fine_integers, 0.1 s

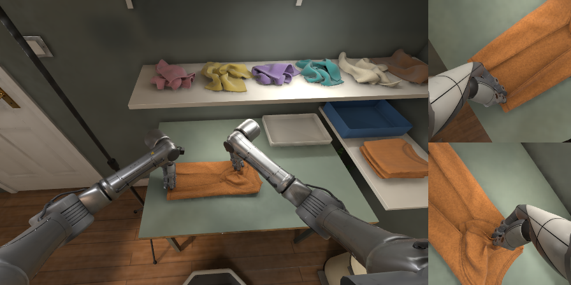R 595 -142 844, -45 -15 -88, 84 28 -47, 0, tips 17 43 135, 27 54 136, 7 54 136, -11 52 132. L 524 158 832, -71 -3 -70, -70 -2 71, 0, tips 17 -42 136, 26 -55 136, 6 -53 136, -11 -51 131. Base. Camera 134 -4 1574, 64 -4 -76, -6 -100 0
59536,-14166,84414,-16397,-22706,5647,0,1710,4251,13532,2665,5432,13575,653,5353,13626,-1109,5168,13177,52393,15798,83210,17830,-17208,-7152,0,1703,-4240,13592,2552,-5526,13607,593,-5295,13642,-1107,-5148,13138,0,0,0

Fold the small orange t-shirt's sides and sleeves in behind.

59736,-14153,84420,-16396,-22706,5647,18,1882,6090,12859,2304,4519,13240,597,4672,13296,-1110,5206,13175,52543,15812,83216,17829,-17209,-7152,0,1929,-6281,12875,2323,-4475,13216,580,-4708,13359,-1108,-5220,13137,-3,0,0
